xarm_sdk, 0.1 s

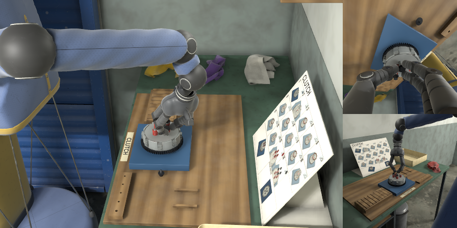R 688 -119 923, -36 29 -88, -80 -58 14, 6, tips 0 -14 175, 15 14 177, -15 15 177. Base. Camera 1049 -1318 1805, -23 80 -56, 96 26 -3
arm.set_servo_cartesian([688.1, -119.5, 923.5, 171.1, 26.4, -58.3])
arm.set_gripper_position(34)
arm.move_thumb(0.0, -13.9, 175.5)
arm.move_index(15.2, 14.5, 177.2)
arm.move_middle(-15.2, 14.8, 177.2)
base.move(0.0, 0.0, 0.0)

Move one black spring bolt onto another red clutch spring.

arm.set_servo_cartesian([689.2, -120.5, 928.1, 171.1, 26.1, -58.3])
arm.set_gripper_position(0)
arm.move_thumb(0.0, -7.1, 172.6)
arm.move_index(15.2, 9.4, 175.1)
arm.move_middle(-15.2, 8.3, 175.2)
base.move(0.0, 0.1, 0.0)
